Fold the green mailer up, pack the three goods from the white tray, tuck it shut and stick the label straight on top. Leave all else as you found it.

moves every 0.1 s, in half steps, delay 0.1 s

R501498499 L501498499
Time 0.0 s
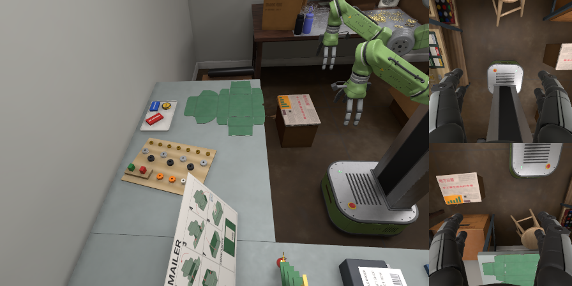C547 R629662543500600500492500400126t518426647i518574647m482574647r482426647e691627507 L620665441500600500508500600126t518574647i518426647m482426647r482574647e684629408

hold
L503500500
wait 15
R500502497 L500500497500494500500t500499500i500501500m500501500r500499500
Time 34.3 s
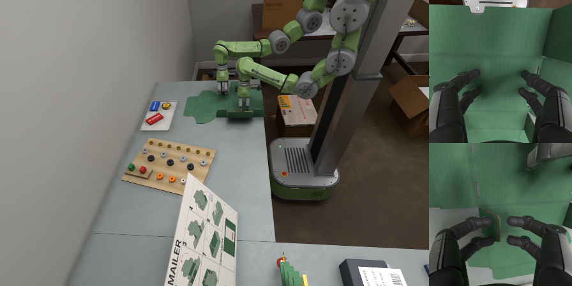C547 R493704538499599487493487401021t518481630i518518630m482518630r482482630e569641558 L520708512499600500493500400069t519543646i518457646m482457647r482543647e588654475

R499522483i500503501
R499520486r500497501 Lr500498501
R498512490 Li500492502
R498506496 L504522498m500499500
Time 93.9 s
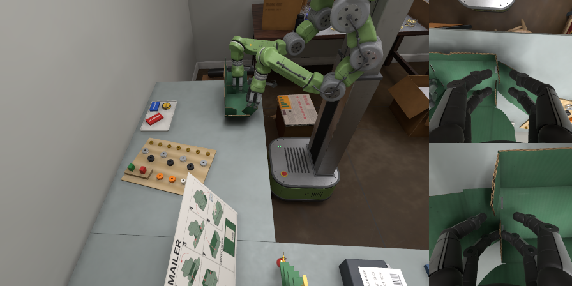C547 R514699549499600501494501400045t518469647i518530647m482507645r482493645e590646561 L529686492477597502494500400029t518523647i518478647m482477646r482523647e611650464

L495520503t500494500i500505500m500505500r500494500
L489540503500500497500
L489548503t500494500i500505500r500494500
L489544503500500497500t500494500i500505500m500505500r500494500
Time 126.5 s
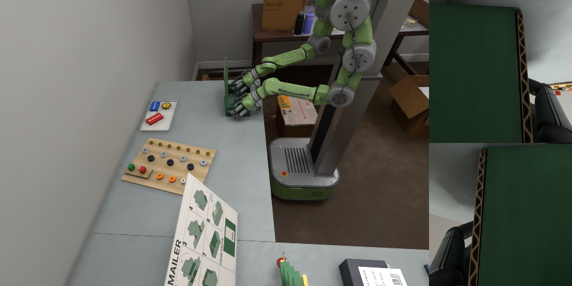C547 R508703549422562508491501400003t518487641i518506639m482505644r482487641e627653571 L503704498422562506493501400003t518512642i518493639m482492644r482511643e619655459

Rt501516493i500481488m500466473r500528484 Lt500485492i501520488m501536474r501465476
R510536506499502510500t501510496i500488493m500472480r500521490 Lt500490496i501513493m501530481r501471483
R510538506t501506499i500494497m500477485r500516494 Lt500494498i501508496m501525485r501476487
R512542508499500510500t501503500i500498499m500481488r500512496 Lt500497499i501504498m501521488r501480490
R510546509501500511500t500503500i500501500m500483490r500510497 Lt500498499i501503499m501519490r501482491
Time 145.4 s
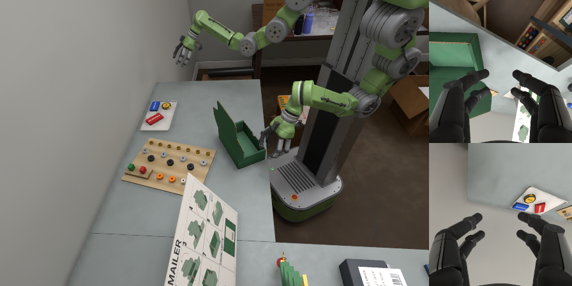C547 R430663572439576478534500406062t518461647i518538647m482538646r482462647e532636548 L536673400463591484539500408040t519528646i518472646m482472647r482528647e626647432

hold
B500500502
B499499512
B498498528
B498497544
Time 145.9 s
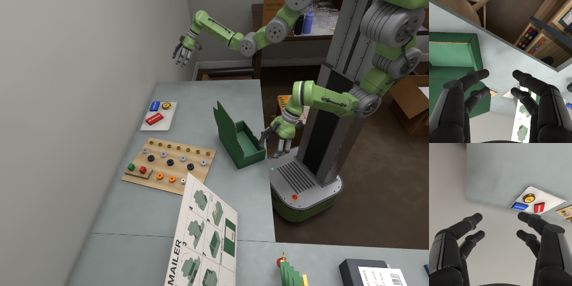C547 R428663568440576476537500407062t518461647i518538647m482538646r482462647e530636545 L538673398463591483541500409040t519528646i518472646m482472647r482528647e628647433

B497497556
L503500497 B497497564
B497496567
B497496564
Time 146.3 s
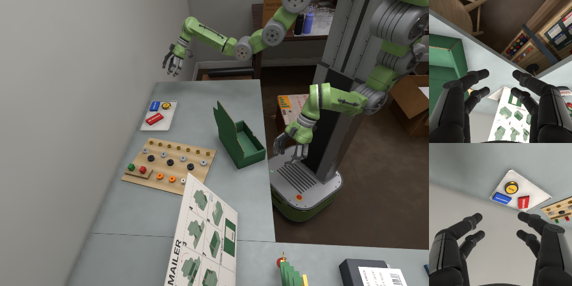C547 R417663536445576466552500415062t518461647i518538647m482538646r482462647e520636530 L554673387466591477556500417040t519528646i518472646m482472647r482528647e638647438

B497497556
B497498543
B498498527
B499499511
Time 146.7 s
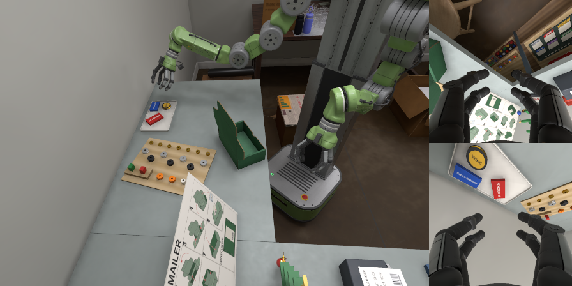C547 R412663507451577458564500424062t518461647i518538647m482538646r482462647e515636518 L570673381470591472568500427040t519528646i518472646m482472647r482528647e644647443

R503498503500500500500
R501498501
hold
hold
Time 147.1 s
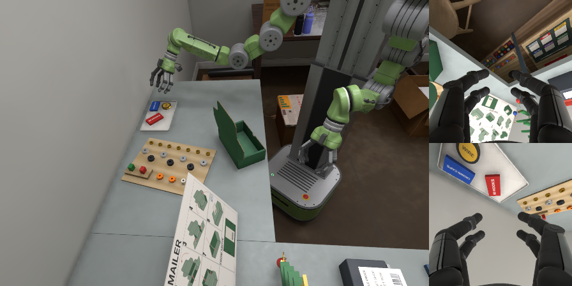C547 R411663505451577458565500424062t518461647i518538647m482538646r482462647e515636518 L571673381470591472569500427040t519528646i518472646m482472647r482528647e644647443

hold
hold
R503502500 L503504500
R503514500e500516500 L503514500e499516499
R503528500e500532500 L503530500e499532499
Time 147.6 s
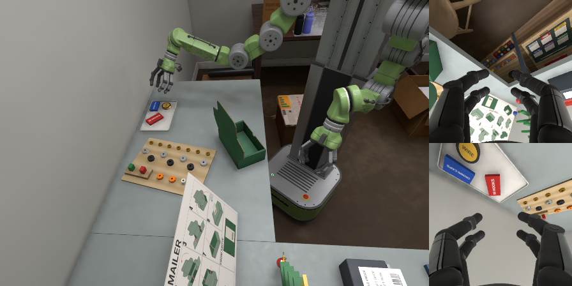C547 R412663505451577458565500424062t518461647i518538647m482538646r482462647e515637518 L571674380470591472569500427040t519528646i518472646m482472647r482528647e644648443

R503542500e500542500 L503544500e500542500
R500548500e500544500 L501552501e503544503
R503548500e500544500 L501550501e501546501
R503542500e500544500 L503544500e500544500
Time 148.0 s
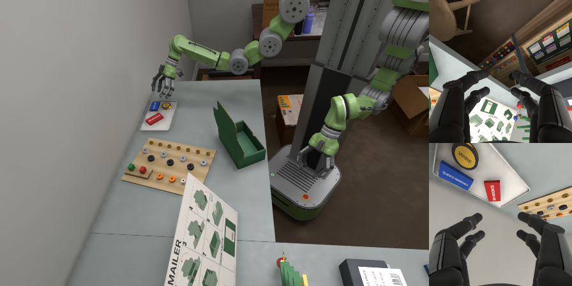C547 R411673505451577458565500424062t518461647i518538647m482538646r482462647e515646518 L571684381471591472569500427040t519528646i518472646m482472647r482528647e645658443

R503538500e500542500 L503540500e499542499
R503540500e500542500 L503542500e500542500
R503540500e500542500 L503540500e499542499
R503538500e500542500 L503540500e499542499
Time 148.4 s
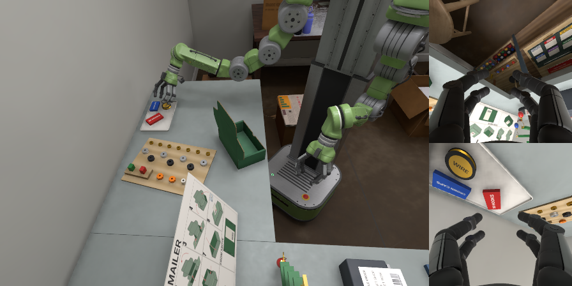C547 R412683505451577458565500424062t518461647i518538647m482538646r482462647e515656518 L571694381470591472569500427040t519528646i518472646m482472647r482528647e645667443

R503536500e499542501 L503540500e499542499
R503530500e497540500 L503532500e497540497
R501518501e497528500 L503518500e496530496
hold
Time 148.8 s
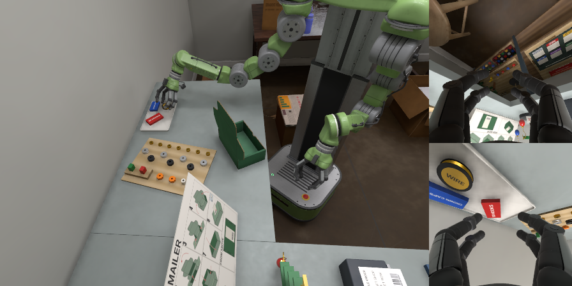C547 R412691505451577458565500424062t518461647i518538647m482538646r482462647e515664518 L571701381470591472569500427040t519528646i518472646m482472647r482528647e644675443

hold
hold
hold
hold
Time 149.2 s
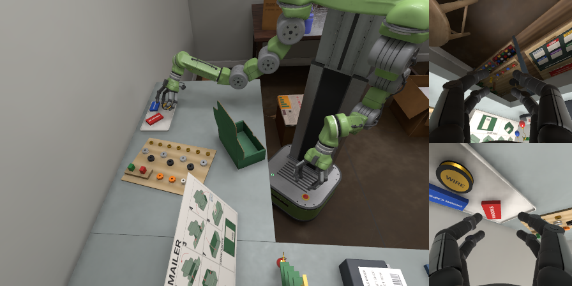C547 R411691505451577458565500424062t518461647i518538647m482538646r482462647e515664518 L571702381470591472569500427040t519528646i518472646m482472647r482528647e644676443

R470508489i500501500m500501500r500499500
R438518480500498500500
R428524473 L500500500
R436530473501498501500
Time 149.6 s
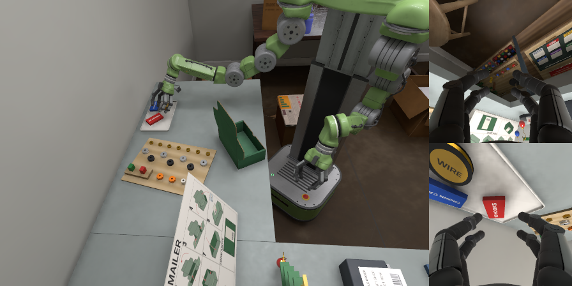C547 R401695502452577457566499425062t518461647i518539647m482539646r482461647e506657517 L571702381470591472569500427040t519528646i518472646m482472647r482528647e644676443

R455534476
R473536479
R489534488
R498530496
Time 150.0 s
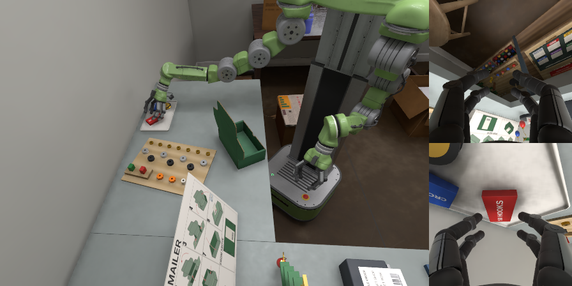C547 R393703497452577457567500425062t518461647i518539647m482539646r482461647e500651516 L571702381470591472569500427040t519528646i518472646m482472647r482528647e644676443

R501518499
hold
hold
Rt500503500i500497500m500497500r500503500
Rt500508500i500492500m500492500r500508500
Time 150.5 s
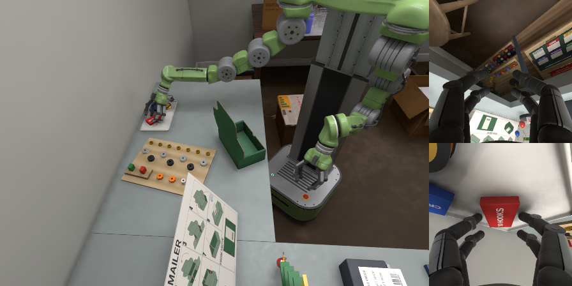C547 R393705497452577457566500425062t518461647i518539646m482539646r482461647e500650516 L571702381470591472569500427040t519528646i518472646m482472647r482528647e644676443

Rt500512500i500488500m500488500r500512500
Rt500512500m500488500r500512500
Rt500507500i500488500m500490500r500511500
Rt500499500i500501500m500496500r500505500
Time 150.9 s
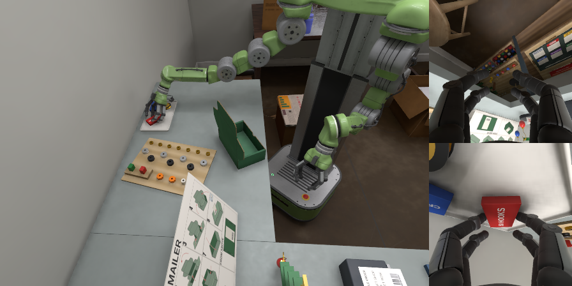C547 R393705497452577457566500425047t518471647i518534647m482528646r482472647e500650516 L571702380470591472569500427040t519528646i518472646m482472647r482528647e644676443

Rt500502499i500499500m500500501r500501500
Rt500508498i500491498m500494498r500506498
Rt500515496i500483496m500486495r500514495
Rt500517495i500477494m500481493r500519493
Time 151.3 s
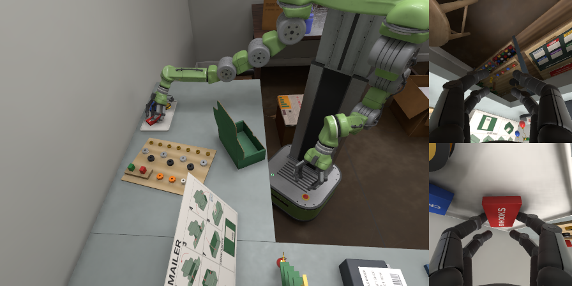C547 R393705497452577457566500425045t518472647i518534646m482520645r482481645e500650516 L571702381470591472569500427040t519528646i518472646m482472647r482528647e644676443

Rr500514495
Ri500476495m500492498
Rt500515496
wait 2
R504464501
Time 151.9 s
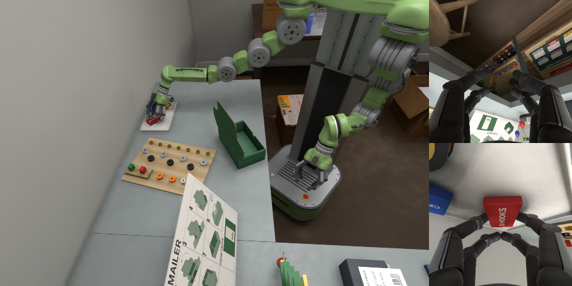C547 R393705497452577457566500425044t518474646i518533646m482507641r482493641e500650516 L571702381470591472569500427040t519528646i518472646m482472647r482528647e644676443

R513428501500504500500
R541416499500518500500
R582432498500534500500
R616454496499546501500
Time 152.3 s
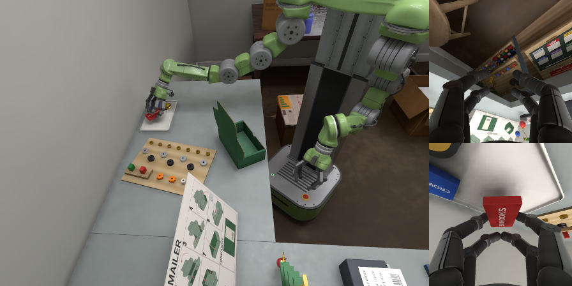C547 R399692497449577462559500419044t518473647i518533647m482507641r482493641e510660513 L571702381471591472569500427040t519528646i518472646m482472647r482528647e644676443

R634470496497554500500
R640478496497558500500
R640480496497560500500
R640482496499560501500
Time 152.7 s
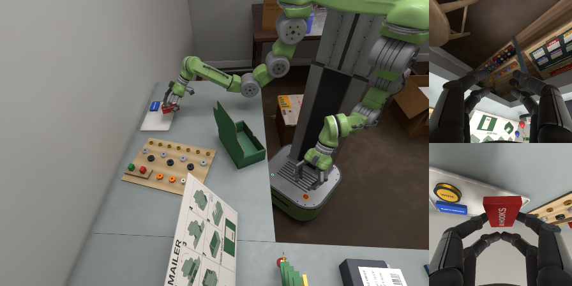C547 R427686497437576485523499403044t518473647i518533647m482507641r482493641e538675507 L571702380471591472569500427040t519528646i518472646m482472647r482528647e644676443

R640482496502560504500
R639484495503560508500e613524496
R640486493506560514500e607518509
R641488492508560518500e595510523
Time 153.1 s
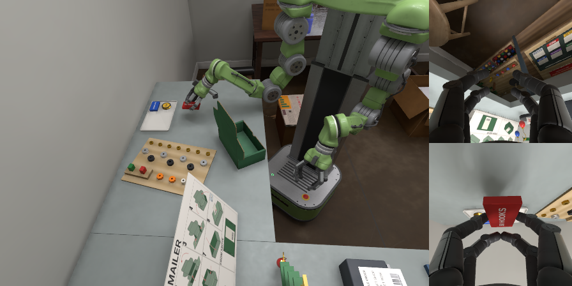C547 R456683497432572515479500402043t518473647i518533647m482507641r482493641e562681506 L571702380471591472569500427040t519528646i518472646m482472647r482528647e644676443

R640488487510556519500e571502534
R631488470510540519500e548498542
R623486449508520521500e525496544
R606488426508494518500e505498542
